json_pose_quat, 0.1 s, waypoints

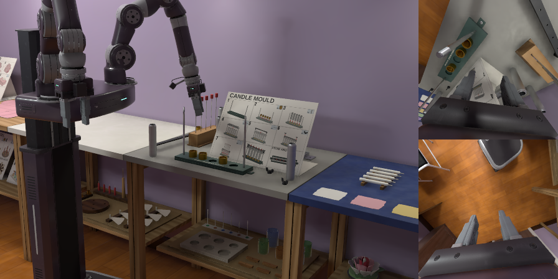R 300 -388 315, 0 1 -100, 42 91 0, 47. L 300 415 193, 21 7 -97, -34 94 -1, 57. Base. Camera 1227 -1514 649, -40 88 -26, 91 42 1
{"right": {"position": [0.300, -0.388, 0.315], "rotation": [0.003, -0.215, -0.977, -0.002], "gripper": 0.047}, "left": {"position": [0.300, 0.415, 0.193], "rotation": [0.111, -0.173, 0.979, 0.015], "gripper": 0.057}, "base": [0.000, 0.000, 0.000]}

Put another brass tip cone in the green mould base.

{"right": {"rotation": [0.002, -0.214, -0.977, -0.003]}, "left": {"position": [0.292, 0.501, 0.210], "rotation": [0.125, -0.172, 0.977, 0.018]}, "base": [0.000, 0.000, -0.001]}
